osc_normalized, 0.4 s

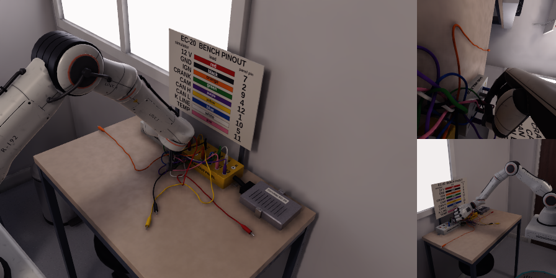R 809 203 76, 83 25 -50, -29 96 1, 0, tips 20 58 153, 26 78 157, 9 64 89, -15 61 79, -31 59 72. Base. Camera 57 -570 778, 65 51 -57, 65 -76 6

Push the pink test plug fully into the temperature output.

[0.020, 0.003, 0.124, 0.000, 0.000, 0.000, 1.00, -0.009, -0.068, 0.037, -0.012, 0.065, 0.043, 0.000, -0.005, 0.026, 0.002, -0.009, 0.015, 0.002, -0.006, 0.019, 0.000, 0.000, 0.000]
